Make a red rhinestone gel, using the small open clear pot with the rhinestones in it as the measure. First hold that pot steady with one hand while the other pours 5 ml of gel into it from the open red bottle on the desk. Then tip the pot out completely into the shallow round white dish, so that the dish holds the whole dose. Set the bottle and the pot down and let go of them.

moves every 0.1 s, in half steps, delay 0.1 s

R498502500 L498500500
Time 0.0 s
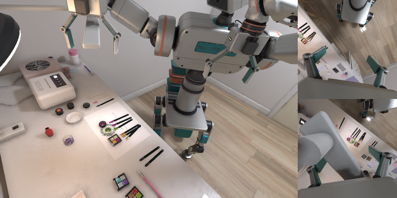C542 R459560380500600500600500494144e442525458 L582573375500600500600500494144e665523372

R502492498500498500500
R502482498500496498500
R502460494498490498500
R502436492496484498500
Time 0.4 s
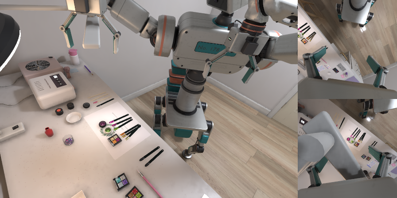C542 R459559380500600500600500495144e443524458 L582573375500600500600500494144e665524372

R502408490492476498500
R500386492490472498500
R494374498488470495500
R486370503484470495500
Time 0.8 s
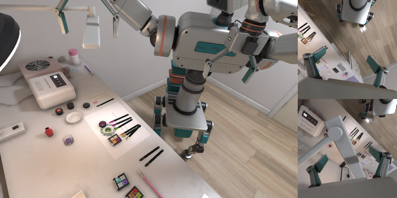C542 R459544379502600496600498509144e448515458 L582573375500600500600500494144e665524372

R475376517480472495500e543450520
R460384532476474495500
R442406551472478495500
R423432566470482493496
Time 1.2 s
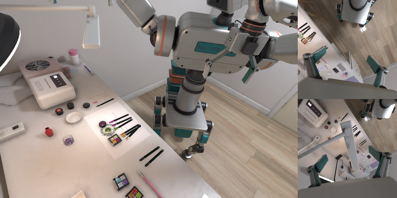C542 R455523382507599486597497525144e456506460 L582573375500600500600500494144e665524372

R410464574468486493500
R402494578470486491487
R399524571474484491500
R399550563478482491490
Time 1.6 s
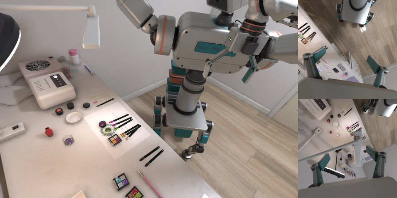C542 R440517394514594469594497534131e454510472 L582573375500600500600500494144e665524372

R408574548482480489500e450588540
R416596532487480487491e449594526
R429614515493480488500e451594512
R444628497498482490492e456592500
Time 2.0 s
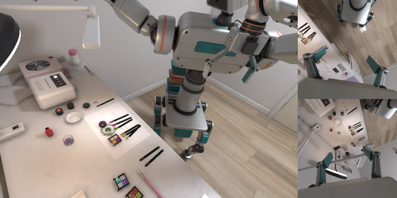C542 R425529402524589461589495544113e446524480 L582573375500600500600500494144e665524372

R461632480502484490500e459590488
R476634467504486490493
R486632453502488490500 L500500500
R497630442500490490493
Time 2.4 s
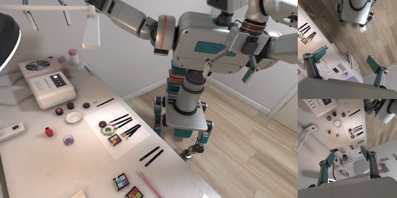C542 R418551399534587463585489552098e438540479 L582573375500600500600500494144e665523372

R507624430498490490500
R518618423494490490493
R524612417491492488500
R528608413487496485493
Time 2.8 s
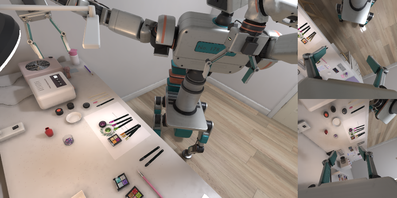C542 R419571388541584464580485557084e434554474 L582573375500600500600500494144e665524372

R530602413483502483500
R530598413479508481494
R526588419473516479500
R519578427471522477495
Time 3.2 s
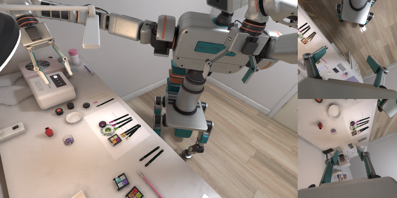C542 R424588373549576456579483559071e433560472 L582573375500600500600500494144e665524372

R515568439469528475500
R511562446469532477495
R504554456469536479500e510514551
R502550462469538483496
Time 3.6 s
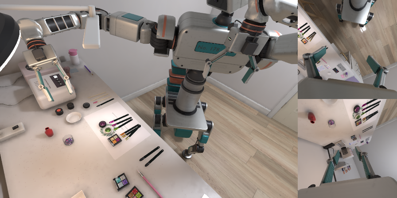C542 R427600363550560438584481550061e433562477 L582573375500600500600500494144e665524372

R498546468471540485500
R497546474475542487500
R493544478476544489500
R491542484480546493500
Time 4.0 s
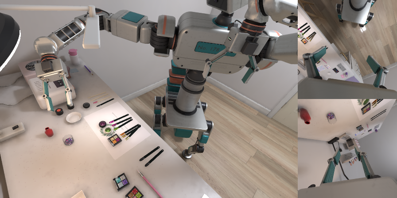C542 R427608357539545420592480534057e435564485 L582573375500600500600500494144e665524372

R491542486484548495500
R488540489488550499500
R488540493494550502500
R486540499500550502500
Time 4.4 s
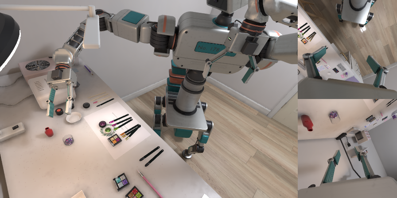C542 R426615354517536408597479510057e437567491 L582573375500600500600500494144e665524372

R482540503506550502500
R480540507510550504500
R477540511512548507500
R477542515516546507500
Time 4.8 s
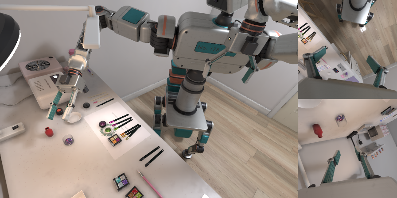C542 R423621355491539408596481482057e437563492 L582573375500600500600500494144e665524372

R475544521520546505500
R473544523522546505500
R471548529526544503500
R466548532528542503500
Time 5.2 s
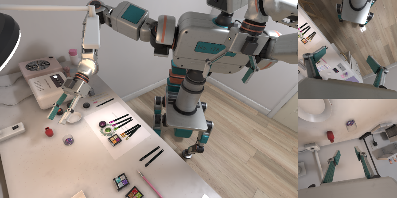C542 R419628358467547418589487456057e436555485 L582573375500600500600500494144e665524372

R466548534528538501500
R468544535526534501500
R475536529522528501500
R481526523518520501500
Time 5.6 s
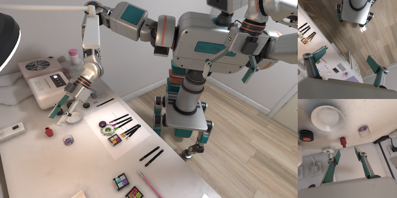C542 R414636363451558435578495437057e434556478 L582573375500600500600500494144e665524372

R489518514512512501500
R494508508
hold
hold
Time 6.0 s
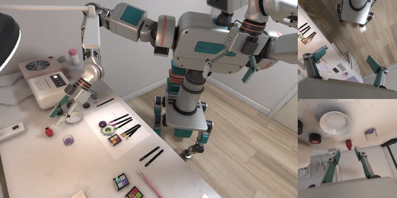C542 R412639366446562442573500432057e433557476 L582573375500600500600500494144e665524372

hold
R498506496
R496512490
R491524482
R487534473
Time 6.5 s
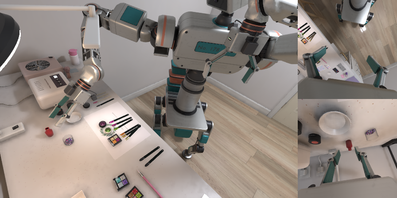C542 R411640365446562443573500432057e433558475 L582573375500600500600500494144e665524372

R483542469498502500500
R484542467
R483536471
R485528477500500500500
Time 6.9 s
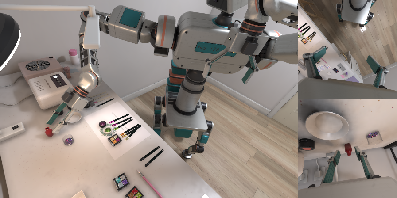C542 R409646360446561443572500431057e432562470 L582573375500600500600500494144e665524372

R489520485
R490512492
hold
R498502498
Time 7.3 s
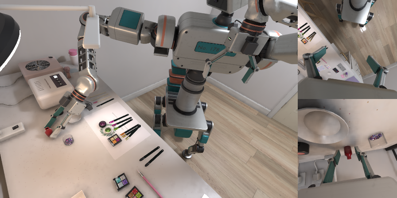C542 R407649357446561443572500431057e432565466 L582573375500600500600500494144e665524372

hold
R500500500500500500465
hold
hold
hold
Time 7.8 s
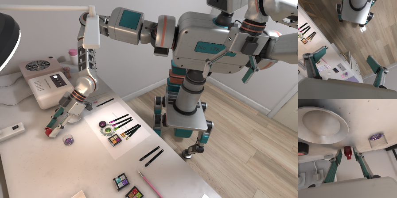C542 R407650357446561443573500431032e432566466 L582573375500600500600500494144e665524372

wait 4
R500492500
R502484500
R506468498500498500500
R514456499500496500500
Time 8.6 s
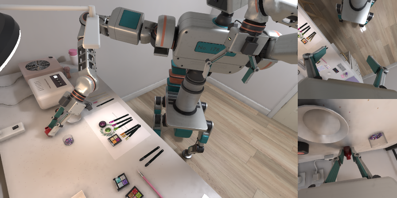C542 R407649357446561443572500431028e432565466 L582573375500600500600500494144e665524372

R532450496500490500500
R555454491500484500500
R585464486500474500500
R609478481500466500500
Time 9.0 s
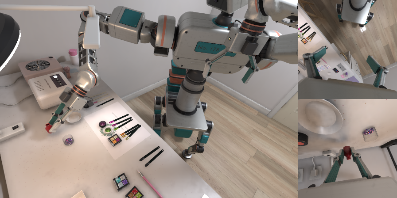C542 R411641357448562440575500434028e432562469 L582573375500600500600500494144e665524372

R625486480500462500500
R633490478500460500500
R637494476500458500500
R641496475500458500500
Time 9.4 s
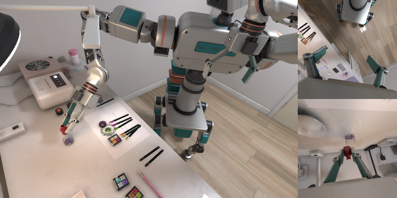C542 R430638353461562432587500450028e432561470 L582573375500600500600500494144e665524372

R641496473500456500500
R644496471500456500500
R644498471500456498500
R644498471500456498500
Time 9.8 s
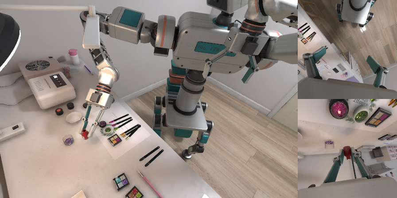C542 R453638349478562424596501473028e432563467 L582573375500600500600500494144e665524372

R644500469500456498500
R644500467500456500500
R644502465500456500500
R642504463498456500500
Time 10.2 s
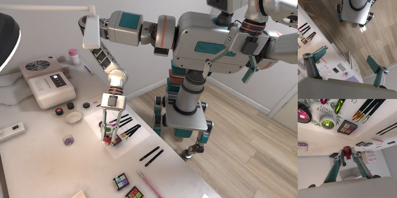C542 R477638344498562422600500497028e431570460 L582573375500600500600500494144e665524372

R640504461498456500500
R640506461500456498500e514556423
R638506460500456500500
R636506460500458500500
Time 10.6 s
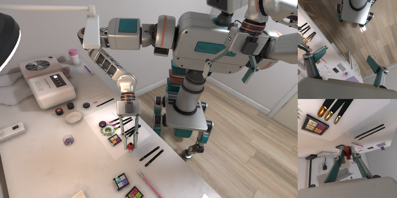C542 R500638338517562423598500522028e433580448 L582573375500600500600500494144e665524372

R632508460500458500500
R628510460500460500500
R616518463500464498500
R597524471500470498500
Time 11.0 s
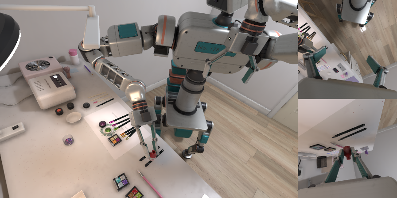C542 R522640331535562430590500544028e438589433 L582573375500600500600500494144e665524372

R569534479500478500500
R545540488500486500500
R524538493498492500500e513516483
R510534496
